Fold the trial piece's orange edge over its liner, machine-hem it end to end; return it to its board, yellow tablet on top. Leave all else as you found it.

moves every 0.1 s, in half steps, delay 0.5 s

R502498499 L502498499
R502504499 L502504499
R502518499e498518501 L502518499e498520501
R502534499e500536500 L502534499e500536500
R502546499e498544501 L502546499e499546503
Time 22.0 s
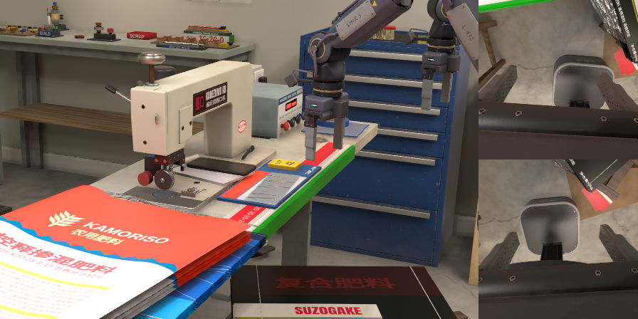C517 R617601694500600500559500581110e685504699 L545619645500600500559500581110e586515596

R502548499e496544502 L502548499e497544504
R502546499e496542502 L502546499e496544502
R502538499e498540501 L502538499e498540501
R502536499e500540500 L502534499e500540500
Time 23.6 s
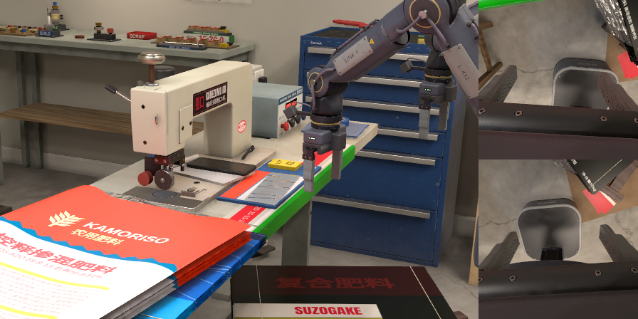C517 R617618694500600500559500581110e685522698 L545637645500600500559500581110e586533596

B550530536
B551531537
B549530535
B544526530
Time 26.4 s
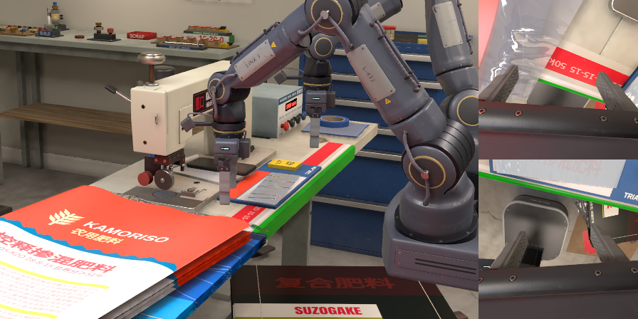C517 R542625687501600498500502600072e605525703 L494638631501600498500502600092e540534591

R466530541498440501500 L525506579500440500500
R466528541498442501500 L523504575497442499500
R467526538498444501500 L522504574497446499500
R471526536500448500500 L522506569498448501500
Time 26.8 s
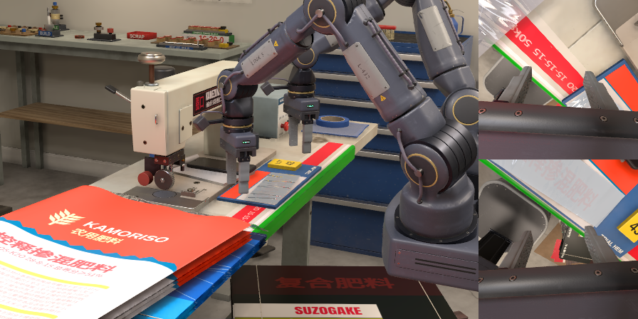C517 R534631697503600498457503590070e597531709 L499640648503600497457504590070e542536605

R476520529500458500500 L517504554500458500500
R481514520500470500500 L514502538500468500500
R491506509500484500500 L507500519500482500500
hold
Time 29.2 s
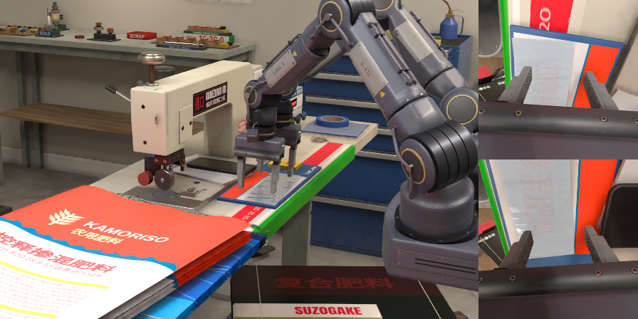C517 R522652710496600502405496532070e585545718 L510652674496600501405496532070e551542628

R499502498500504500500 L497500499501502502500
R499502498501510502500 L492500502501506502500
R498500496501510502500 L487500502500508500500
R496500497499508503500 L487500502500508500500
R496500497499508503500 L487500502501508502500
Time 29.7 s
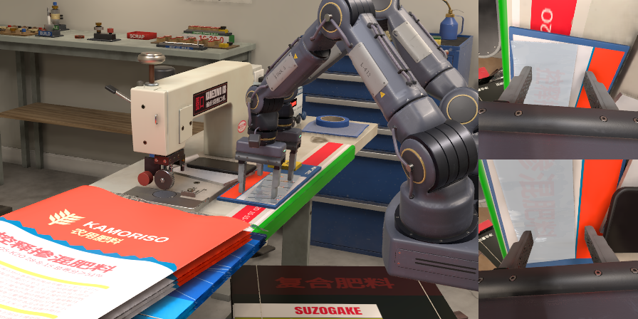C517 R522653709496600501405496532070e585545718 L510653674496600501405496532070e550542628

R499500498501506502500 L489500501501508502500
hold
L497500499
R499500498499502498500 L499500498499500498500
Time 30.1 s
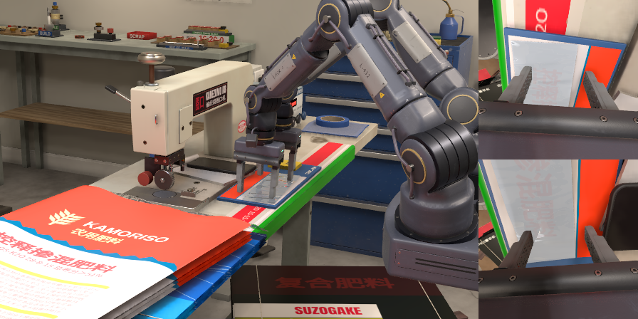C517 R522653709497600502407496537070e584545718 L508653674496600501407496536070e549544628

R499500498497500495500 L499498498497500495500
R501500497496500491500 L500498500498500492500
R501498497496500491500 L502498499497500490500
R501498497497500493500 L501498497497500493500
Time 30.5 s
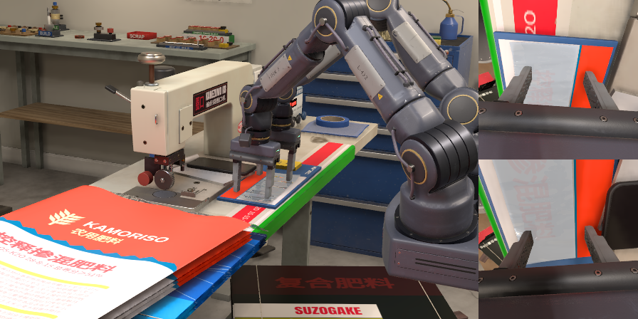C517 R522653709496600502408496539070e584545718 L507653675496600501408496540070e548544628

R504498498497500495500 L502498499497500495500
R513498494 L513498494
R523500489 L522498490
R530500488 L529498486
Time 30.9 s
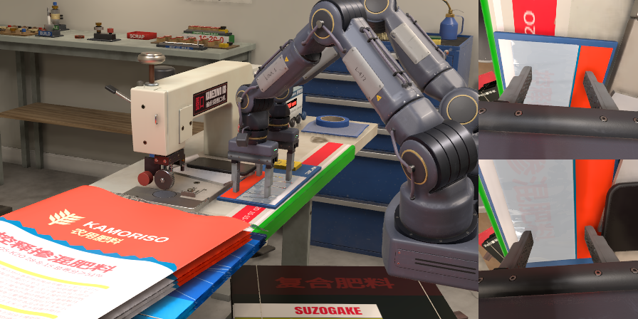C517 R521653709502600499408502540070e582547718 L506653675501600500408501540070e545546628

R528500489 L527500487
R527500487 L525500488
R525500488 L525498488
R516500492 L518498491
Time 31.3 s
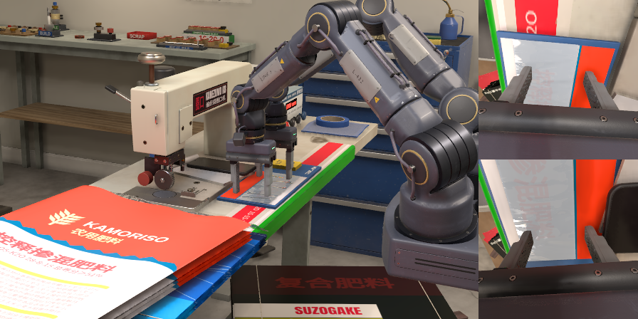C517 R523653709504600498408505540070e583547718 L508653674505600498408505540070e546546627

hold
hold
hold
R503500496
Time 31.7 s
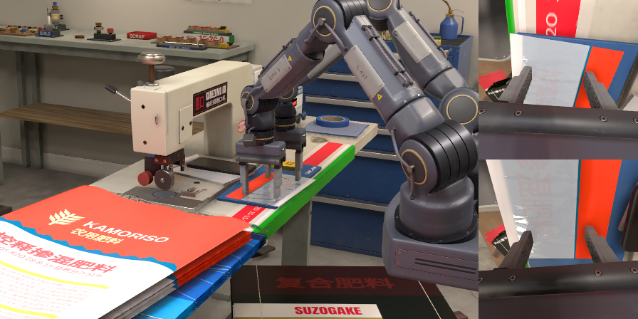C517 R529653706504600498408505540070e586544718 L513653671505600498408505540070e548542626

R501496497500502500524 L499496498500502500524
R497490499 L497490499501502502500
R487490504502506504500 L488490503502504504500
R475494508504512509500 L476494509503508505500e487508500
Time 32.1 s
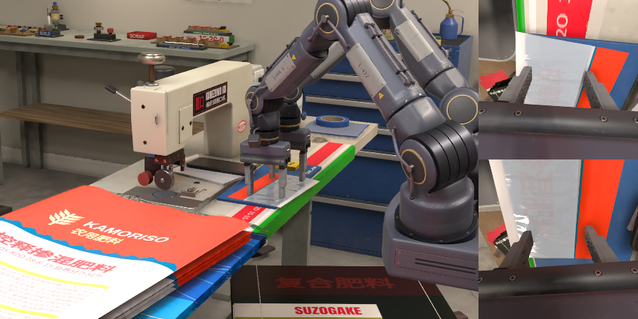C517 R530653706504600498408505540070e586544718 L515653671505600498408505540070e549542626

R475500508504512509500 L469500513503510507500e483514502
R485504505503508505500 L469502513503510507500
R496506502 L478502509503508505500
R499506498 L488502503
R501506497 L497506499
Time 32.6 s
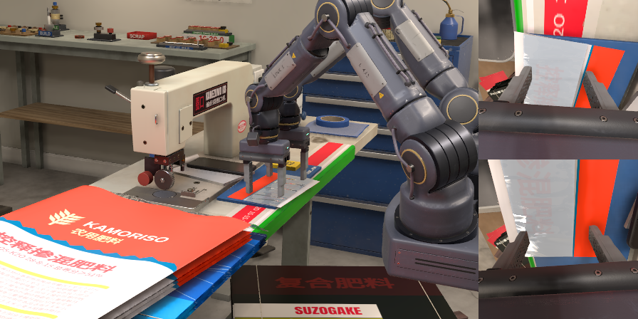C517 R528652707502600499410502543094e586543717 L513651672503600499409503542074e548542625

L502508499
hold
hold
hold
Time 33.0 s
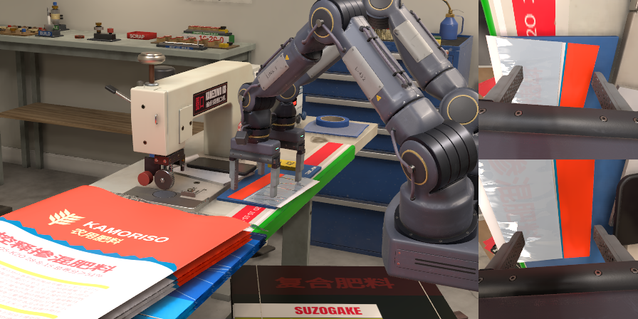C517 R525653708499600500412499548094e585544717 L507652674499600501412499548094e546544626

hold
hold
hold
R502502499501500502495
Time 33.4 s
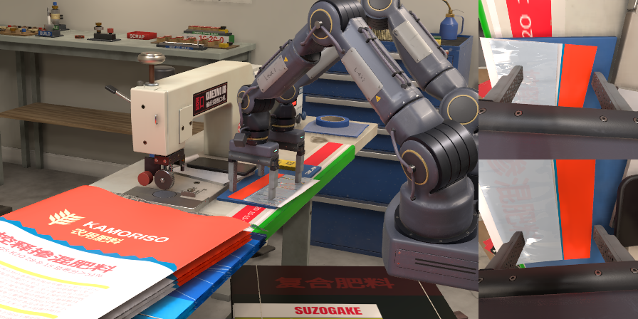C517 R525653708499600500412499547094e585544717 L507653674499600501412499548094e546545626

R502502499500500500500 L501502497
R502504499499500498492 L501502497501500502500
R503504496500500500500
R504502498502502504500
R505500497506502508500
R505496496509500514500
R505496497510500515500
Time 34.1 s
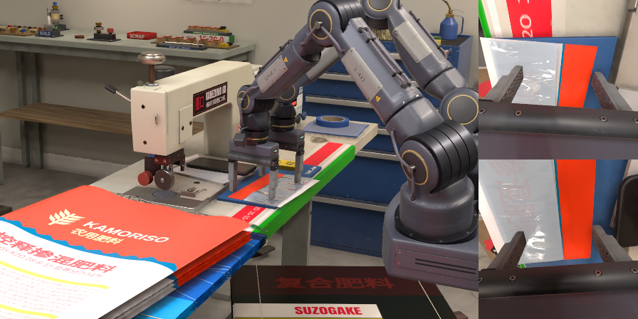C517 R525653707500600500412500547086e584544717 L507653674499600501412499548094e546545626

R505496497508502516500
R505496497507502514500
R505498497506502513500
hold
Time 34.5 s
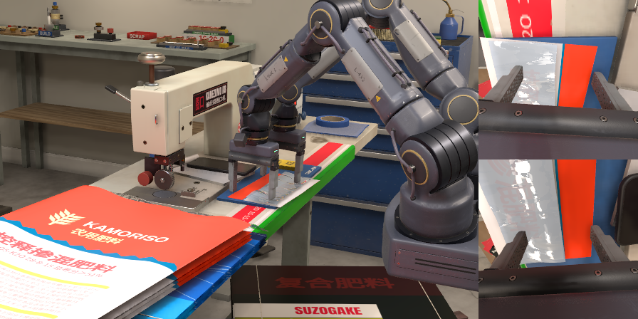C517 R525653707495600503412494548086e586542715 L507653674499600501412499548094e546545626

hold
hold
hold
hold
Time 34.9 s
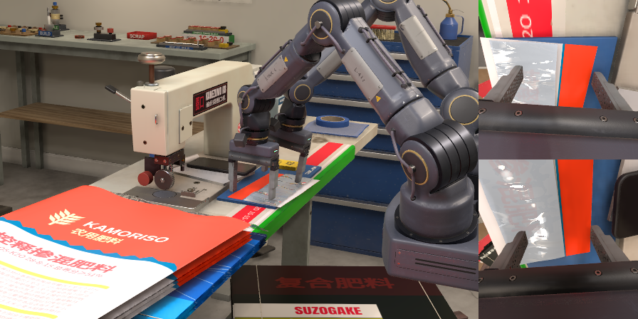C517 R526651707485599508414483548086e589538713 L507653674499600501412499548094e546545626

R502498499
hold
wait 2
R502500499500500500505
R502502499
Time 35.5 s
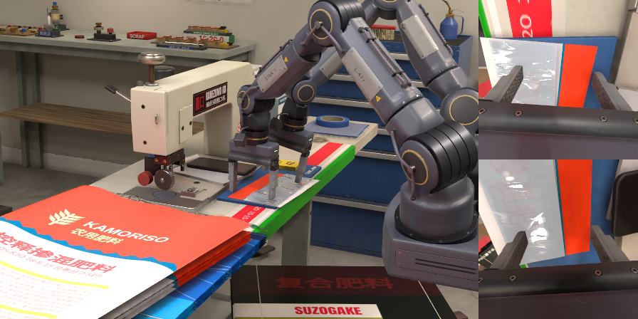C517 R526651707485598508414482548086e589538712 L507653674499600501412499548094e546545626

R502504499
R502504499503500501500
R504504498502500499506
R500506500498500496500
R496508502495498494500
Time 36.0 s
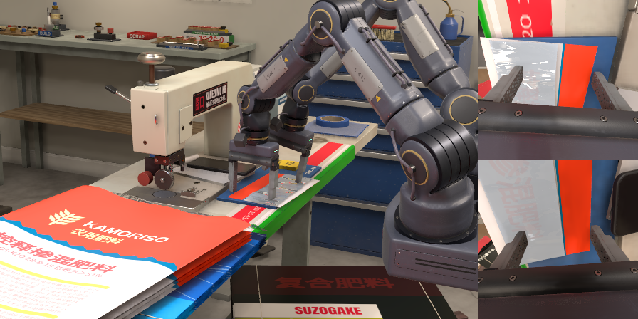C517 R526651707484598508414482548086e589538712 L507653674499600501412499548094e546545626

R494508501494496492500
R495510503495498489500
R496514502492500484500
R498514501491500482500
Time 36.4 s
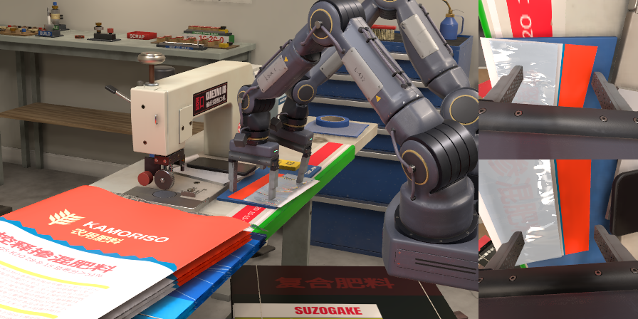C517 R526651707485599508414483548096e589538713 L507653674499600501412498548094e546545626

R498510501495500489500
hold
hold
L500502500
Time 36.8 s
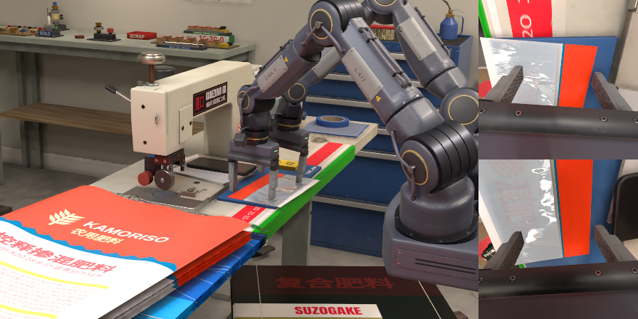C517 R525652707494600503412493548097e585543716 L507653674499600501412498548094e546545626

hold
hold
hold
R499504498501500502497
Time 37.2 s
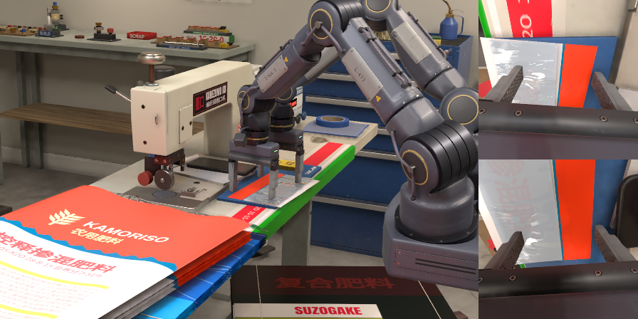C517 R525654708501600499412502548096e584545717 L507653674499600501412499548094e546545626

hold
R502504499500500500493
hold
R503504496501500502500
R505504496
R505504496501500502497
R505502496502500504500
R504500498503500507500
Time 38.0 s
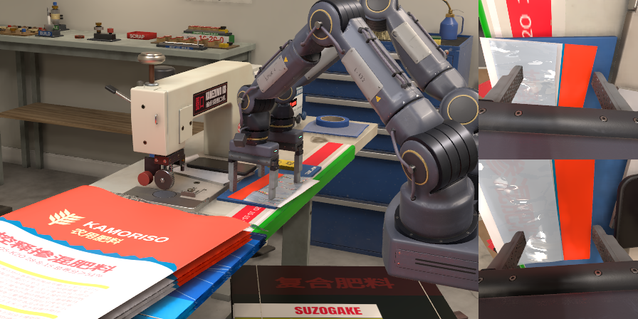C517 R524654708501600499412502548090e584545717 L507653674499600500412499548094e546545626

R504498498505500511500
R505496496509500514500
R505496497510500515500
R505496497508502516500
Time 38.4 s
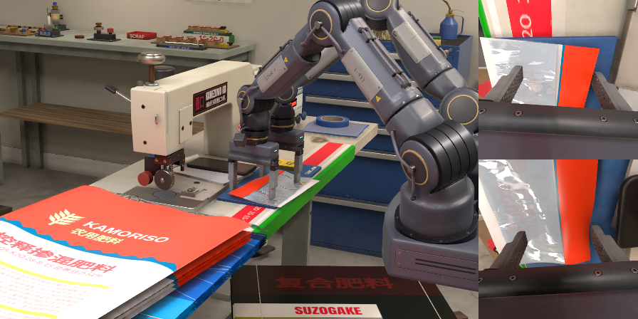C517 R525653707500600500412500548086e584544717 L507653674499600500412499548094e546545626

R505496497507502514500
R505498497505502511500
hold
hold
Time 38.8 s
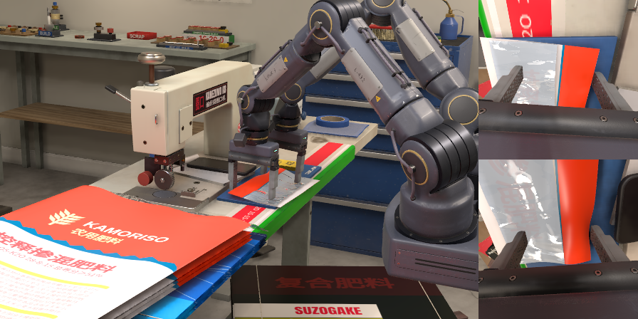C517 R525652707492600505413491548086e587541715 L507653674499600500412499548094e546545626

hold
hold
hold
L501502497501500502496
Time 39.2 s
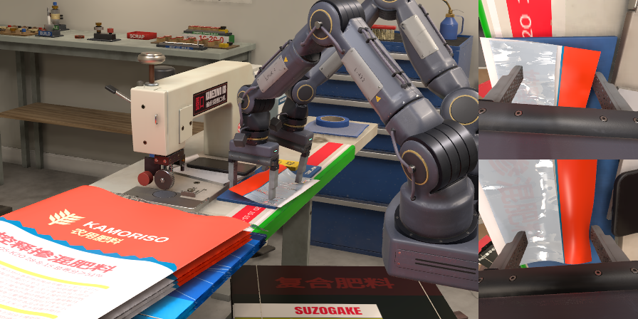C517 R526651707484598508414483548086e589538712 L507653674499600500412499548094e546545626

hold
hold
R502504499503500501500
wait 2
L500502500502500504497
L502496499508500512500
R502504499501500502504 L503492496512500521500
L505494496511500519500
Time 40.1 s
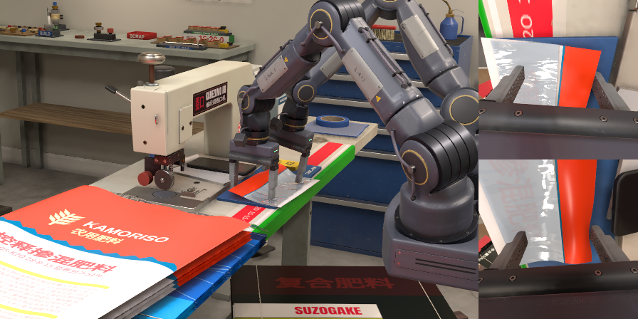C517 R526651707485598509414482548086e589537712 L507653674499600500412499548090e546545626

R502504499500500500509 L505496496506498513500
R499504498 L503500496504496509500
R497506499499498498500 L503500496503496507500
R496508500497498495500 L503502496
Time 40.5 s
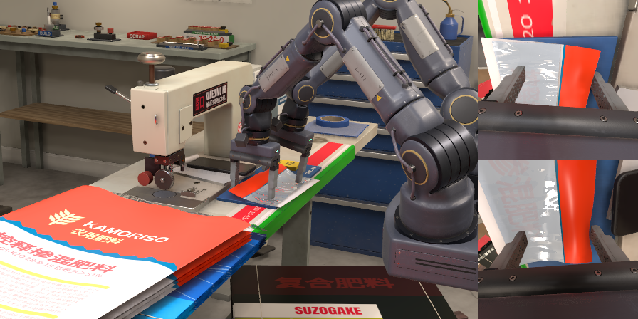C517 R526651707485598509414482548086e589537712 L507652674494600504413493548087e549542625

R495510503493498490494
R495512503491498486500
R498512501491500486491
R501508497497500493500
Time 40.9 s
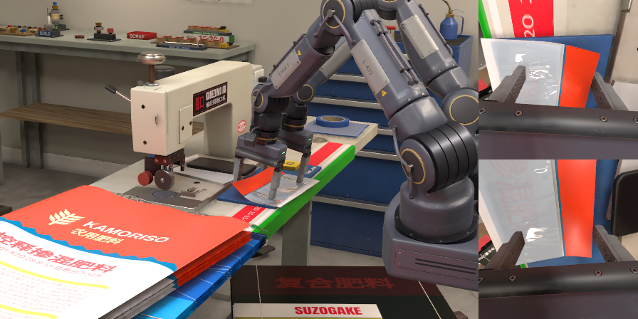C517 R526651707486599508414483548095e589538713 L508651674485599508413483546087e552539625

R503504496
R505500496503500505500
R505500496503500507500
hold
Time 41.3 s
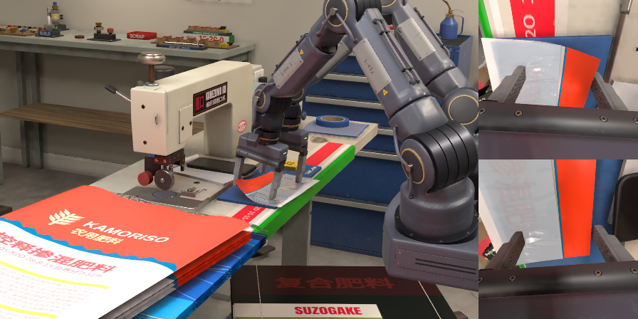C517 R525653708495600502412495547087e585543716 L508651674485598508413483546087e553539625

R503502496502500504500
hold
hold
hold
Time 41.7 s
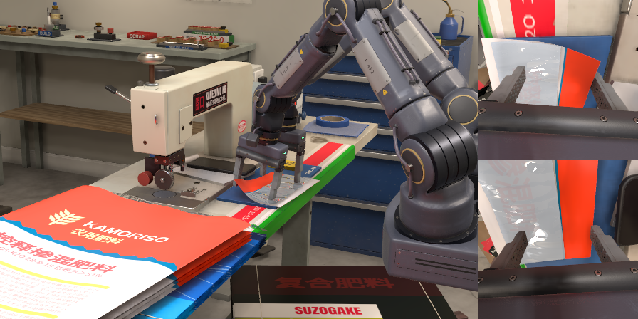C517 R525653707496600502412496548086e586542716 L508651674485598508413483546087e553539625

hold
R502498499500500500500
hold
hold
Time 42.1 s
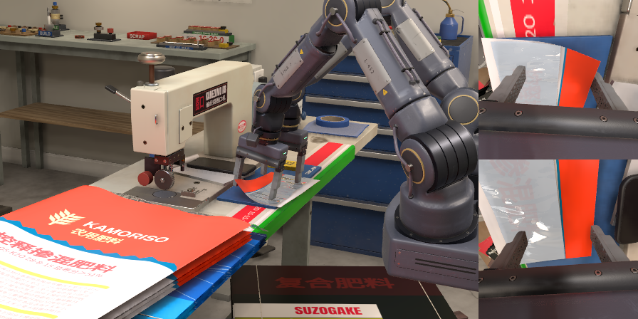C517 R525653707495600503412494547086e586542716 L508651674485598508413483546087e553539625

hold
R499500498501500502505
R501502497
R502504499
R502504499
